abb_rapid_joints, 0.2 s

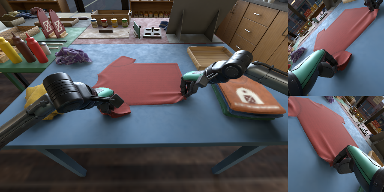R joints 80 60 -66 110 68 -59 16, 571 -180 16, 1 -1 -100, 85 53 1, 0, tips 15 44 122, 17 58 126, 3 54 125, -12 49 122, -28 51 109. L joints 50 47 -40 133 36 -90 48, 480 126 16, 0 -1 -100, -98 18 0, 0, tips 10 -50 120, 18 -57 126, 3 -58 126, -12 -49 122, -28 -51 109. Torso joints 142. Base. Head 0 30. Camera 203 0 380, 70 0 -71, 0 -100 0
T_ROB_R: MoveAbsJ [79.5,60.5,-66.0,109.7,68.2,-59.4,16.3], vmax, fine, tool0;
T_ROB_R: g_MoveTo 0.0;
T_ROB_R: Set_thumb [14.8,44.2,122.4];
T_ROB_R: Set_index [16.8,57.9,126.3];
T_ROB_R: Set_middle [3.5,54.0,124.9];
T_ROB_R: Set_ring [-12.4,49.1,121.8];
T_ROB_R: Set_little [-27.9,50.9,109.0];
T_ROB_L: MoveAbsJ [49.9,47.1,-40.0,132.9,36.5,-90.4,47.6], vmax, fine, tool0;
T_ROB_L: g_MoveTo 0.0;
T_ROB_L: Set_thumb [9.8,-50.0,119.5];
T_ROB_L: Set_index [17.6,-56.9,125.5];
T_ROB_L: Set_middle [2.5,-57.6,126.2];
T_ROB_L: Set_ring [-12.3,-49.1,121.7];
T_ROB_L: Set_little [-27.9,-51.2,109.4];
Set_torso [142.2];
Set_base [0.0,0.0,0.0];
Set_head [0.0,30.1];

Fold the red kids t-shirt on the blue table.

T_ROB_R: MoveAbsJ [79.4,60.3,-66.1,109.5,68.2,-59.4,16.3], vmax, fine, tool0;
T_ROB_R: Set_thumb [19.1,72.1,107.2];
T_ROB_R: Set_index [19.9,35.5,117.1];
T_ROB_R: Set_middle [4.3,46.0,121.1];
T_ROB_R: Set_ring [-12.4,48.1,121.8];
T_ROB_R: Set_little [-27.8,50.9,109.0];
T_ROB_L: MoveAbsJ [49.7,47.2,-40.1,132.5,36.5,-90.1,47.4], vmax, fine, tool0;
T_ROB_L: Set_thumb [19.7,-70.7,108.1];
T_ROB_L: Set_index [20.0,-35.9,116.5];
T_ROB_L: Set_middle [4.5,-46.4,120.7];
T_ROB_L: Set_ring [-12.3,-49.0,121.7];
T_ROB_L: Set_little [-27.8,-51.2,109.4];
Set_base [0.0,-0.1,0.0];
Set_head [-0.2,30.1];
